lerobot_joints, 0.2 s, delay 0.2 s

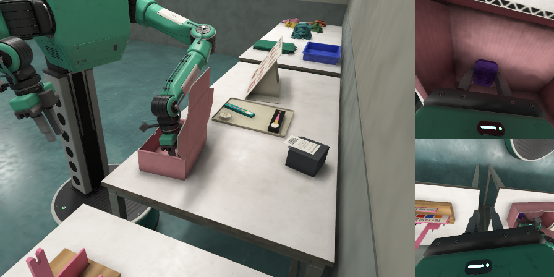R joints 100 88 -103 129 85 -73 11, 448 -400 1022, 23 13 -96, -49 87 0, 26. L joints 80 2 -110 77 72 -71 102, 597 -76 818, 19 7 -98, -33 94 1, 50. Torso joints 679. Base. Camera 1131 -714 1422, -46 72 -52, 82 57 5
{"right_j1.pos": 100.1, "right_j2.pos": 88.3, "right_j3.pos": -102.7, "right_j4.pos": 128.7, "right_j5.pos": 85.3, "right_j6.pos": -72.7, "right_j7.pos": 11.4, "right_grip.pos": 23, "left_j1.pos": 80.0, "left_j2.pos": 1.6, "left_j3.pos": -109.9, "left_j4.pos": 76.8, "left_j5.pos": 71.6, "left_j6.pos": -70.5, "left_j7.pos": 101.9, "left_grip.pos": 45, "t1.pos": 678.8, "forward.pos": 0.0, "left.pos": 0.0, "turn_left.pos": 0.0}

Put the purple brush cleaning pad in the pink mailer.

{"right_j1.pos": 100.1, "right_j2.pos": 88.3, "right_j3.pos": -102.7, "right_j4.pos": 128.7, "right_j5.pos": 85.4, "right_j6.pos": -72.7, "right_j7.pos": 11.4, "right_grip.pos": 23, "left_j1.pos": 80.2, "left_j2.pos": 1.8, "left_j3.pos": -109.7, "left_j4.pos": 77.1, "left_j5.pos": 71.6, "left_j6.pos": -70.6, "left_j7.pos": 101.8, "left_grip.pos": 59, "t1.pos": 678.6, "forward.pos": 0.0, "left.pos": -0.2, "turn_left.pos": 0.0}
